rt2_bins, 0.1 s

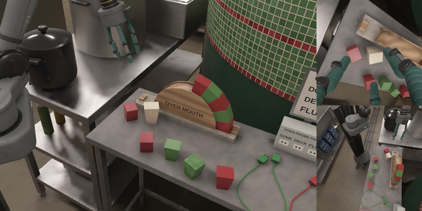R 540 229 265, 25 -21 -94, 92 36 16, 74. Base. Camera 242 -755 819, 32 72 -62, 92 -38 3

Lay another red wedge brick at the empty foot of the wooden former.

0 128 128 128 128 128 128 108 128 128 128
